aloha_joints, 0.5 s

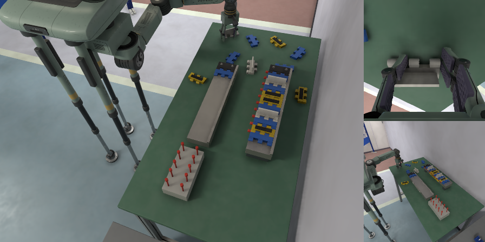R joints -92 101 86 82 80 95 62, 594 449 19, 0 0 -100, -79 -61 0, 59. Torso joints 587. Base. Camera 910 -823 1035, -28 51 -81, 93 37 -9
[-1.609, 1.759, 1.502, 1.425, 1.393, 1.666, 1.078, 0.49, 0.587, 0.000, 0.000, 0.000]

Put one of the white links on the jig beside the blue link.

[-1.609, 1.759, 1.503, 1.425, 1.393, 1.666, 1.078, 0.37, 0.587, 0.000, 0.000, 0.000]
